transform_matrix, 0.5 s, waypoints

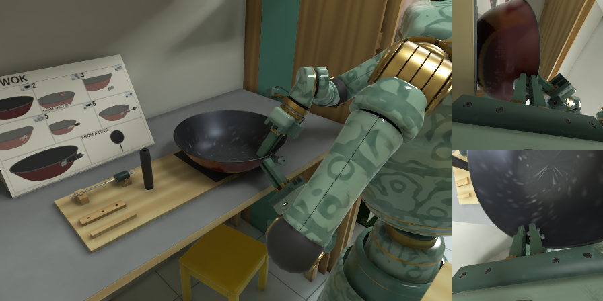R 370 156 98, 35 39 -85, 0 -91 -42, 9. L 350 171 76, 80 -19 56, -53 18 83, 8. Base. Camera 24 830 537, 49 -71 -50, -82 -57 1
right matrix: 0.936 0.005 0.351 0.370 -0.143 -0.908 0.393 0.156 0.320 -0.418 -0.850 0.098; gripper: 0.009
left matrix: 0.261 -0.534 0.804 0.350 0.965 0.177 -0.195 0.171 -0.038 0.827 0.561 0.076; gripper: 0.008
base: 0.000 0.000 0.000

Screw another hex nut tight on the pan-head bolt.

right matrix: 0.936 0.004 0.353 0.370 -0.144 -0.909 0.392 0.157 0.322 -0.417 -0.850 0.098; gripper: 0.006
left matrix: 0.144 -0.576 0.805 0.349 0.980 -0.029 -0.195 0.172 0.136 0.817 0.561 0.076; gripper: 0.023
